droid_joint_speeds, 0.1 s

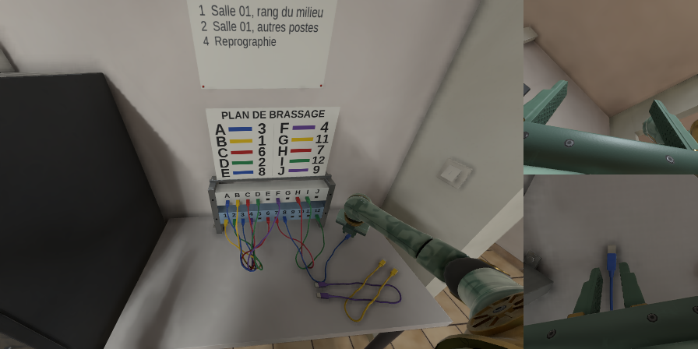R joints 14 54 -12 80 64 -90 93, 420 -585 866, 15 -30 -94, -91 -42 0, 24. L joints -20 14 24 133 -143 -80 -82, 219 348 1302, 0 -14 99, -90 -44 -6, 110. Torso joints 409. Base. Head -25 32. Camera 125 -38 1468, 77 -36 -53, -42 -91 0

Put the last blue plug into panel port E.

[0.02, -0.01, -0.01, -0.03, -0.01, 0.01, -0.02, 0.78, 0.00, 0.00, -0.01, 0.00, -0.01, 0.00, 0.00, 0.00, 0.000, 0.000, 0.000, 0.00, 0.00, 0.00]
